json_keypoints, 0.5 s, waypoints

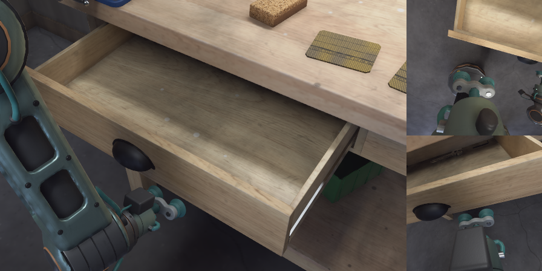R 548 -291 35, 90 0 -44, 0 -100 0, 40. L 531 42 205, 0 0 -100, 0 -100 0, 40. Camera 254 -603 639, 54 42 -73, 58 -81 -3
{"right": {"points": [439.7, -291.7, 87.5, 547.5, -261.2, 35.0, 547.7, -321.2, 34.8]}, "left": {"points": [531.0, 41.5, 325.1, 531.0, 11.6, 205.1, 531.0, 71.6, 205.2]}}

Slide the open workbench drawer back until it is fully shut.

{"right": {"points": [479.1, -291.7, 73.9, 592.5, -261.0, 35.3, 592.7, -321.0, 34.9]}, "left": {"points": [530.9, 41.9, 325.3, 530.9, 11.9, 205.3, 530.9, 71.9, 205.3]}}
